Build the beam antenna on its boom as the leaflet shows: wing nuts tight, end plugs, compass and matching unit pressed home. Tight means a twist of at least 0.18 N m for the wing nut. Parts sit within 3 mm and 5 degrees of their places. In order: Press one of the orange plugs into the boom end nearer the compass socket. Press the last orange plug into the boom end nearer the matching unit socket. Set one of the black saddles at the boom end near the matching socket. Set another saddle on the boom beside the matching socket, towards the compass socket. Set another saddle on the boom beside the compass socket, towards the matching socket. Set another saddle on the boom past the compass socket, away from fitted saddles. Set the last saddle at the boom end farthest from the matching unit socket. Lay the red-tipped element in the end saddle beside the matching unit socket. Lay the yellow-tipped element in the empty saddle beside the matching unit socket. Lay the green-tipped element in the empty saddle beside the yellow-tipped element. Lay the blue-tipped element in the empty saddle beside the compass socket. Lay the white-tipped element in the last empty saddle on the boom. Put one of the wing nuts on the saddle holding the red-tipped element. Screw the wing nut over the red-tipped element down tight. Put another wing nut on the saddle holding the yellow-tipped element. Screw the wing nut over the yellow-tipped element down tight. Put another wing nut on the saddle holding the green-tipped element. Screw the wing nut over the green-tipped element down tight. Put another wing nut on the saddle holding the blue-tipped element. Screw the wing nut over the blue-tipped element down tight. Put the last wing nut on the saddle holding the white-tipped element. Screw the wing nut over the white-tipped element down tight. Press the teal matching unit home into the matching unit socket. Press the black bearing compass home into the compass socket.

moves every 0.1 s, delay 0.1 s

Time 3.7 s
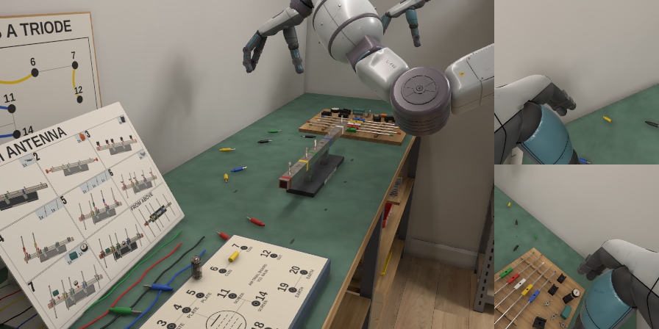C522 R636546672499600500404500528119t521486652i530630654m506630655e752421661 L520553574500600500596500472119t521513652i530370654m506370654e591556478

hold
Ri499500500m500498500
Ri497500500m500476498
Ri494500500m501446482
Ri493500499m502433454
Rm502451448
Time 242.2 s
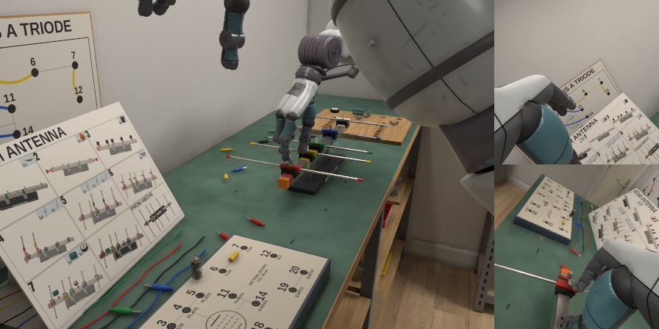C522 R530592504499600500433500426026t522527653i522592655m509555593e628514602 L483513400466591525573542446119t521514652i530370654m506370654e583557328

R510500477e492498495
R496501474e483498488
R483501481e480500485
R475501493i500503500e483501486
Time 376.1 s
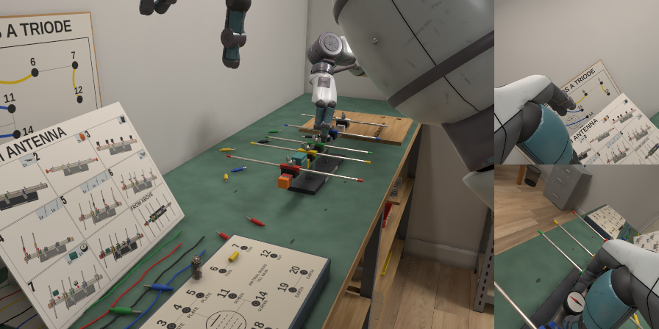C522 R554597552498600498480497402024t521527653i522589655m509555588e664550609 L483513400466591525573542446119t521514652i530370654m506370654e584557328

Rm500500503
hold
hold
Ri500499500
Rt500504500i500496500
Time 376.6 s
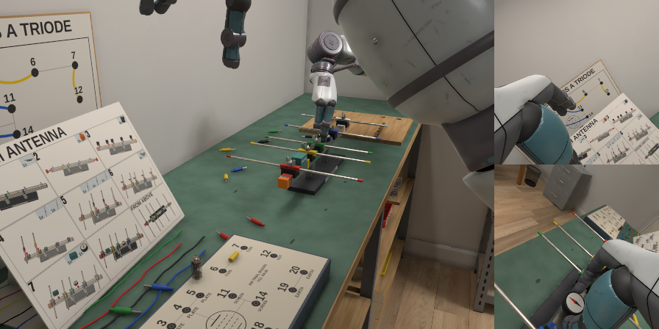C522 R554597552498600498480497402024t521527653i522589655m509555592e664550609 L483513400466591525573542446119t521514652i530370654m506370654e584557328

Ri500495500
Rt500504500i500495500
Rt500499500i500499500
Rt500507499i501492498m500500499
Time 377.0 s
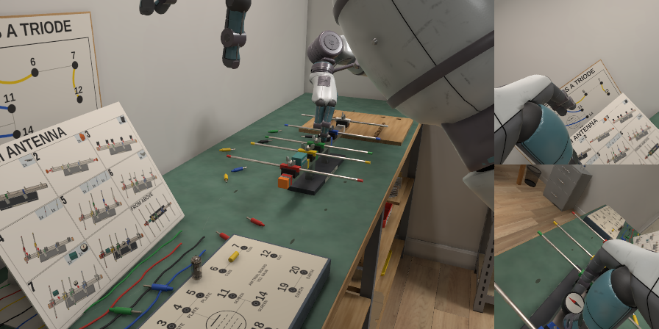C522 R554597552498600498480497402020t521530653i522585655m509555592e664550609 L483513400466591525573542446119t521514652i530370654m506370654e584557328

Rt502517496i503482495m500500496
Rt502527493i504474492
Rm500500496
Ri504475492m500500496
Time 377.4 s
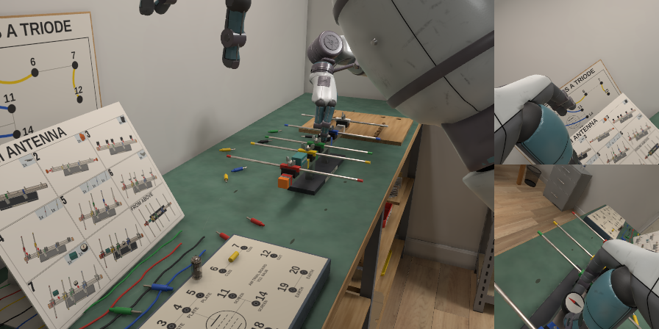C522 R554597552498600498480497402017t521532653i523583654m509555589e664550609 L483513400466591525573542446119t521514652i530370654m506370654e584557328

Rt503526492m500500496
R500501500499500498500m500500496
R499502500498500496500m500500496
R498503500498500495500
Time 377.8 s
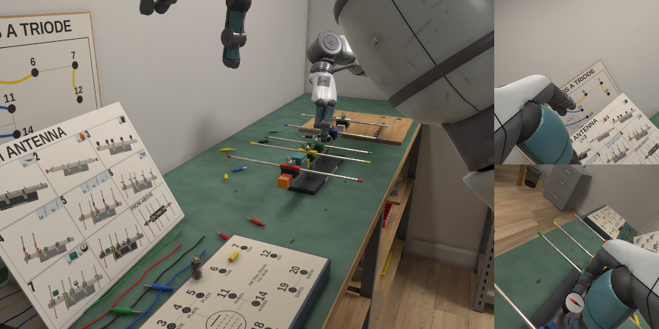C522 R554597552500600497479497402016t521532653i523583654m509555584e664550609 L484513400466591525573542446119t521514652i530370654m506370654e584557328

R498505500498500496500t503525493m500500496
R499506500
R500507500
R501508499m500501499
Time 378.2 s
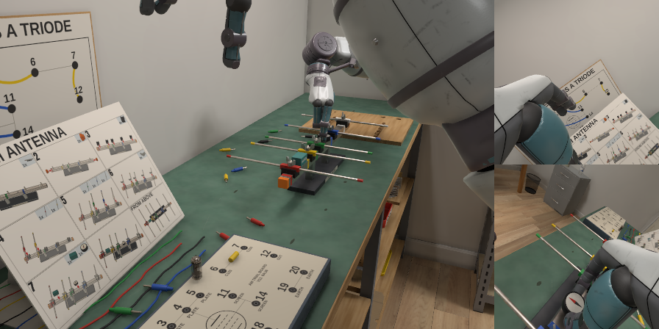C522 R554597552504600494479495402017t521532653i523583654m509555580e661550608 L484513400466591525573542446119t521514652i530370654m506370654e584557328

R501509499
hold
hold
R500508500
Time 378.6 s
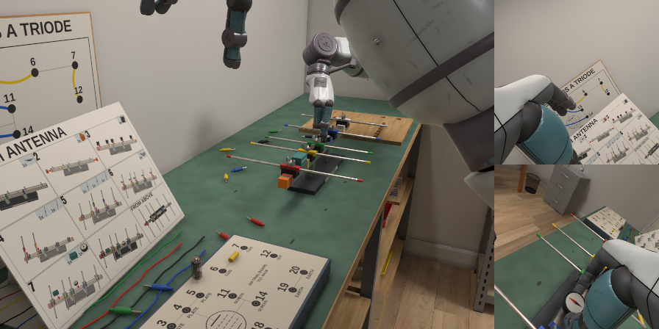C522 R554598552504600495479495402017t521532653i523583654m509556579e661550608 L484513400466591525573542446119t521514652i530370654m506370654e584557328

hold
hold
hold
R500507499501500498500
R500508499502500497500
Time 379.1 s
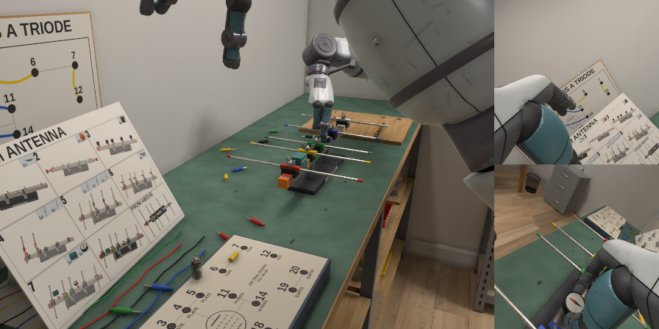C522 R554598552504600495479496402017t521532653i523583654m509556579e661551608 L484513400466591525573542446119t521514652i530370654m506370654e584557328

R500508499503500497500
R500509499502500497500
hold
hold
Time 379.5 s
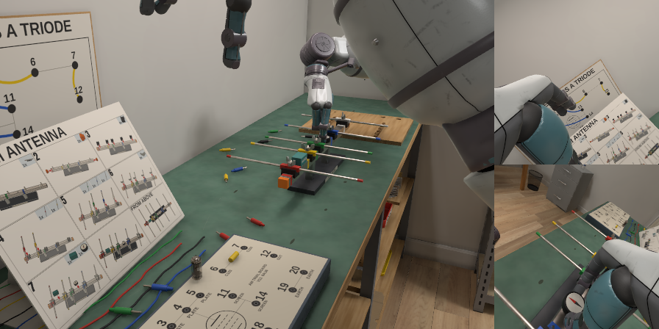C522 R553598551508600498479500402017t521532653i523583654m509556579e658550607 L484513400466591525573542446119t521514652i530370654m506370654e584557328

hold
R501506500t501513497i502487497
R502504500t500499500i500499500
R502502499i500501500
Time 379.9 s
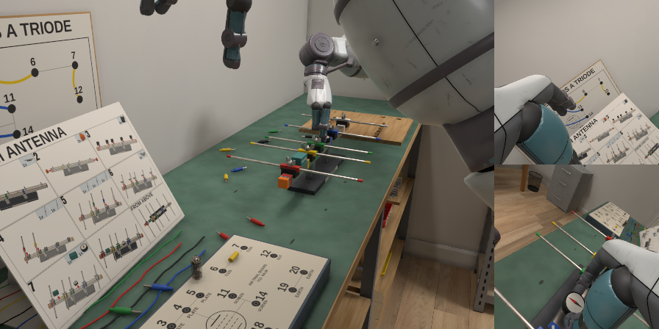C522 R553598551508600498479499402018t521532653i523583654m509556579e658550607 L484513400466591525573542446119t521514652i530370654m506370654e584557328

R502498500
R501487500t501500500i500501500
R501475499t501500500
R503467497t500495500i499504500m500500501
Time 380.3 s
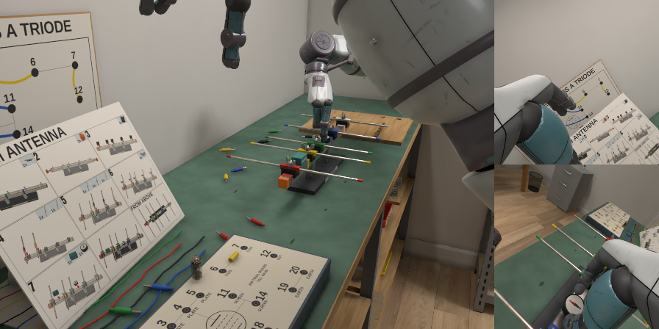C522 R554595551508600498479500402020t521530653i523585654m509556579e658549607 L483513401466591525573542446119t521514652i530370654m506370654e583557328

R507465494t500492500i499508500m500499506e501484507
R512460491m500498509
R517455488m500498509
R520455485i500502500m500500507
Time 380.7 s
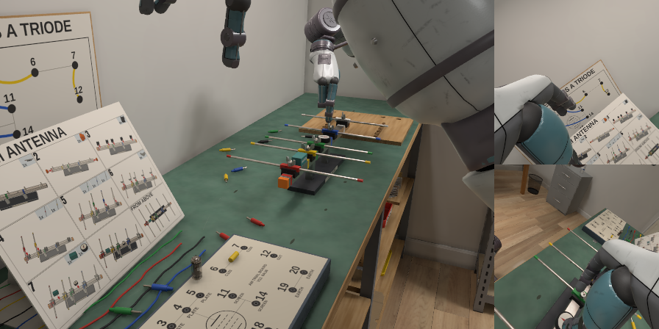C522 R557579549508600498479500402030t521523653i522593654m509554586e659543610 L483513400466591525573542446119t521514652i530370654m506370654e584557328

R520454484m499501505
R519455485e502482507
R518458486e501482507
R511474492m500500501
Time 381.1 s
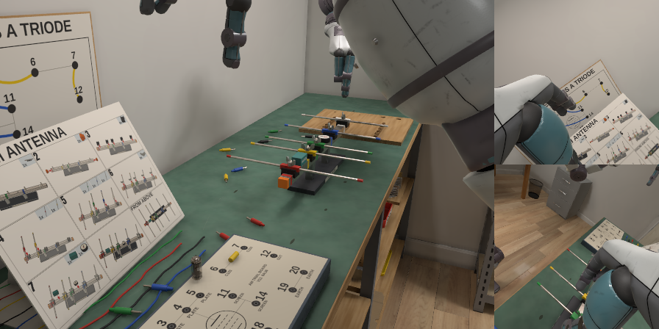C522 R565560542508600499479500402032t521522653i522594654m508554592e661536613 L484513400466591525573542446119t521514652i530370654m506370654e584557328

R504491497
hold
hold
hold
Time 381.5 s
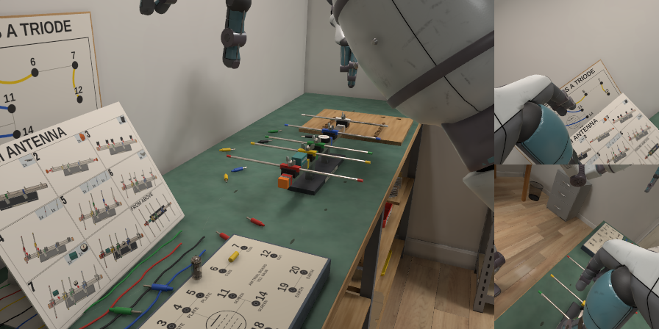C522 R567555541508600498479500402032t521522653i522594654m508554593e661534614 L483513400466591525573542446119t521514652i530370654m506370654e583557328

hold
hold
hold
R499501500
hold
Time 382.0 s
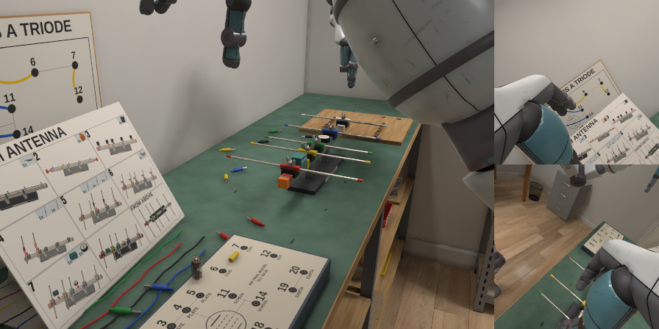C522 R567555541509600498479500402032t521522653i522594654m508554593e661534614 L484513400466591525573542446119t521514652i530370654m506370654e583557328

hold
hold
hold
hold
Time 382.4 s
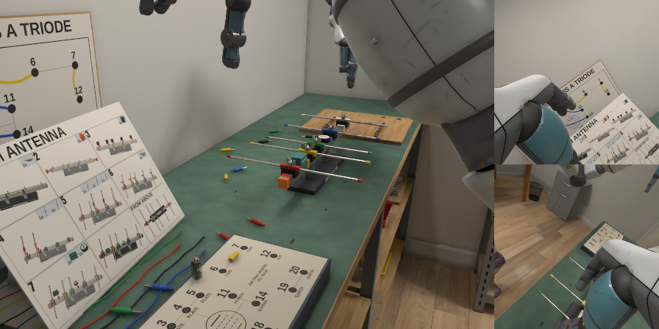C522 R567555541509600498479500402032t521522653i522594654m508554593e661534614 L483513400466591525573542446119t521514652i530370654m506370654e583557328

hold
hold
hold
hold
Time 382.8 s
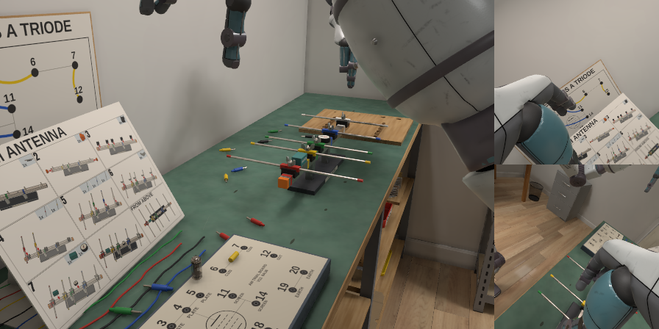C522 R567555541509600498479500402032t521522653i522594654m508554593e661534614 L483513400466591525573542446119t521514652i530370654m506370654e583557328

hold
hold
hold
hold
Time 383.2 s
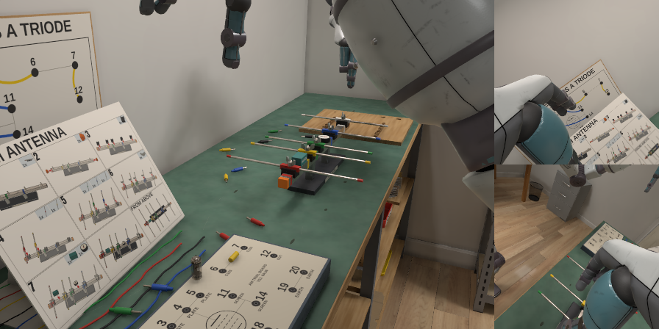C522 R567555541509600498479500402032t521522653i522594654m508554593e661534614 L483513400466591525573542446119t521514652i530370654m506370654e583557328

done
